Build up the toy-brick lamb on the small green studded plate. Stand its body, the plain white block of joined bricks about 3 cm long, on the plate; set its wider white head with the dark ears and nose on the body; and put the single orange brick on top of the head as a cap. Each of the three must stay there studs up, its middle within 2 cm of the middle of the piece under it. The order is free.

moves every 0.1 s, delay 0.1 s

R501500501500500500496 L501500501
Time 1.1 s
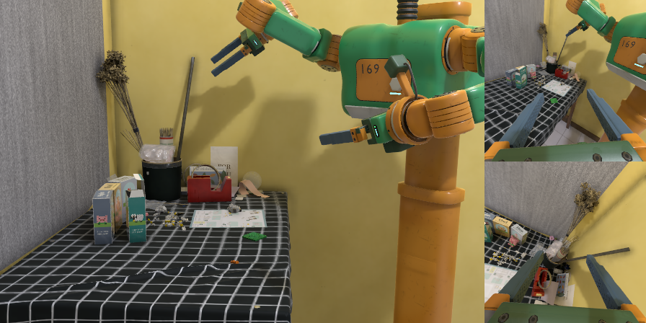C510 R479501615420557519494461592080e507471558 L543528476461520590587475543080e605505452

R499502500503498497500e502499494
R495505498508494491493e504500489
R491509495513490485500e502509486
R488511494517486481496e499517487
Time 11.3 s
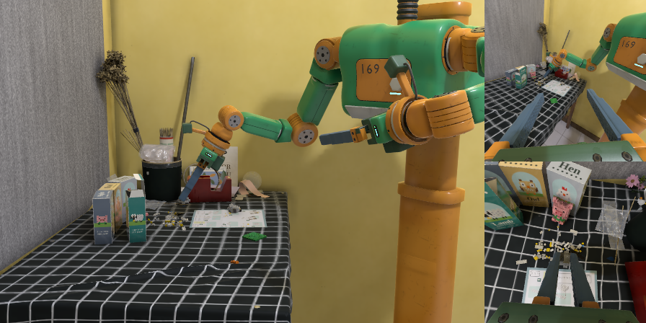C510 R462584575449586501501499600018e538541595 L543528476461520590587475543080e605505452

R535501470500481499500e510491520
R534500470499481499500e507491518
R535500471499481499500e507493514
R535501471499482500500e507495510
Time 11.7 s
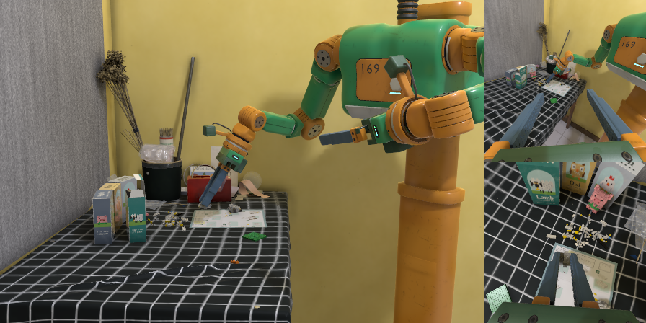C510 R478584561452587486471499596018e543538604 L543529476461520590587475543080e605505452

R535501471500482500500e502493510
R535500471500481499500e498494508
R536500471500481499500
R535502471499481500500e497498502
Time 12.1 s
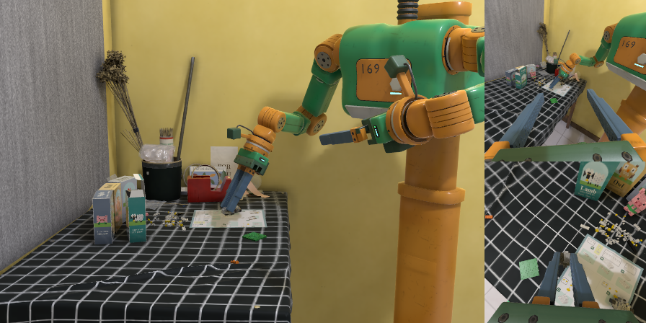C510 R491584551456587476450499587018e545535608 L543528476461520590587475543080e605505452

R533506473499482500500e494497502
R530510477499484499500e495499499
R519513485499488499500e494499499
R508513493499493500500e491497501
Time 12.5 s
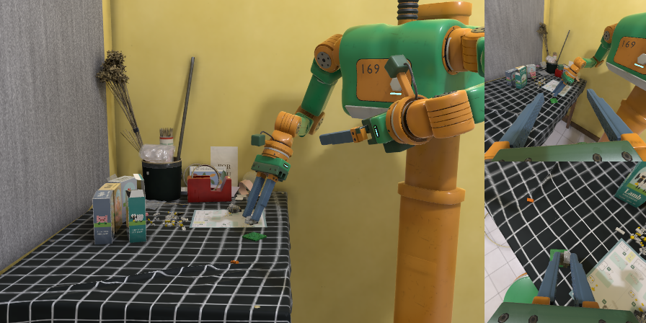C510 R505587540464587466431500572018e544535608 L543528476461520590587475543080e605505452

R502509498500497500500e492496501
Re496498500
hold
hold
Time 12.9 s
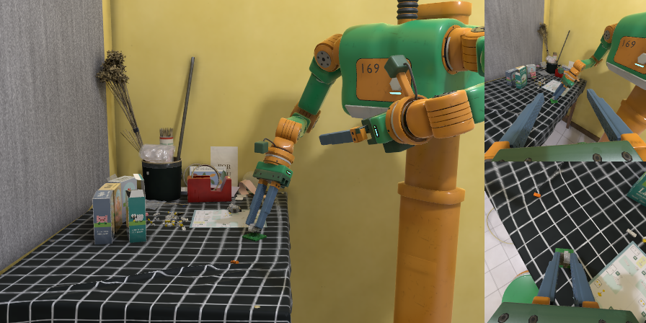C510 R507590537466587463426500567018e542534608 L543529476461520590587475543080e605505452

R501502499
R501505497
R501506497
R500505499
